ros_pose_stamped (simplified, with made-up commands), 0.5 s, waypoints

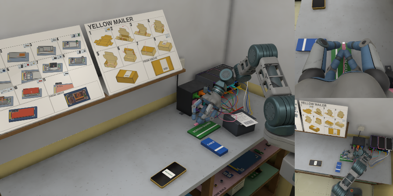R 107 -546 70, 71 -4 -71, -54 -68 -50, 17, tips 0 -26 157, 26 0 157, 0 10 156, -9 0 157. Base. Camera 1098 218 854, -57 -67 -47, -76 66 -1
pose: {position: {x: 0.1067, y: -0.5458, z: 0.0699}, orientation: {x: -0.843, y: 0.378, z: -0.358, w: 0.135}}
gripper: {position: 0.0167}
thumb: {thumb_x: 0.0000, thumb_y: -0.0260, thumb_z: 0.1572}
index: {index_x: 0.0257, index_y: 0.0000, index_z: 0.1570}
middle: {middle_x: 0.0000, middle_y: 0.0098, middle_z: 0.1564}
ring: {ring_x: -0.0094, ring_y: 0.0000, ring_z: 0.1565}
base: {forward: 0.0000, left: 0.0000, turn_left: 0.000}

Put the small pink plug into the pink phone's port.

pose: {position: {x: 0.0692, y: -0.5344, z: 0.1924}, orientation: {x: -0.762, y: 0.514, z: -0.386, w: 0.078}}
gripper: {position: 0.0017}
index: {index_x: 0.0258, index_y: 0.0000, index_z: 0.1569}
middle: {middle_x: 0.0000, middle_y: -0.0063, middle_z: 0.1464}
ring: {ring_x: 0.0066, ring_y: 0.0000, ring_z: 0.1466}
